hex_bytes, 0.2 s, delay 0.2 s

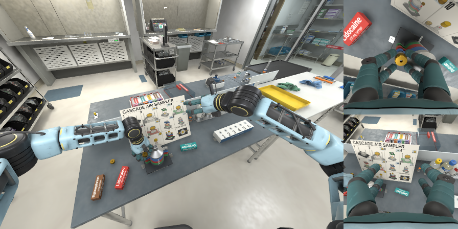R 110 317 418, -42 57 70, 86 0 51, 83, tips 19 -50 131, 19 49 131, -19 49 131, -19 -49 131. L -144 568 310, 7 100 3, 66 -7 75, 16, tips 18 16 131, 19 -16 131, -19 -17 131, -19 15 131. Base. Camera 698, 0 68 74, 100 0 0

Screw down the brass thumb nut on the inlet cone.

80080080080080080043880080080080080080080080080080080080080580475E800800800E0F800800800800800800800800800800800800800800800
